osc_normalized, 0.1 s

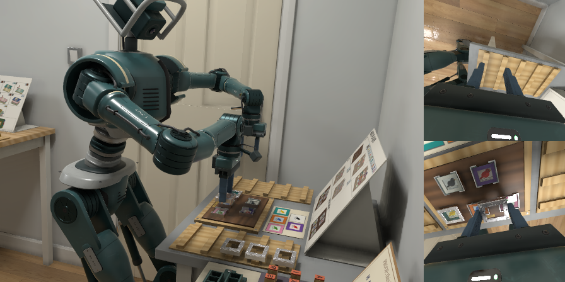R 370 -42 863, -1 -1 -100, 0 -100 1, 56. L 359 296 906, 0 1 -100, 100 1 0, 43. Base. Camera 648 -1158 1282, -28 93 -22, 95 30 6

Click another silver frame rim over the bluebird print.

[-0.006, 0.066, -0.001, 0.000, 0.000, 0.000, 0.14, 0.000, 0.000, 0.000, 0.000, 0.000, 0.000, 0.22, 0.000, 0.000, 0.000]
